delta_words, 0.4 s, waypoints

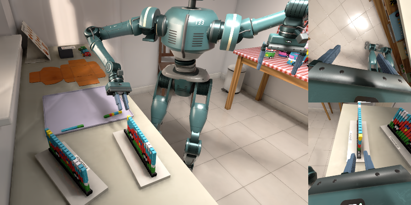R -116 501 785, 32 59 -74, -80 -25 -54, 24. L 472 266 730, 0 100 0, -95 0 30, 110. Base. Camera 628, 2 51 86, 100 -4 0

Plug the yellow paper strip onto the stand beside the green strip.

R left 20 away 50 tipaway 5 ccw 14 tipleft 28 L up 1 B500500500
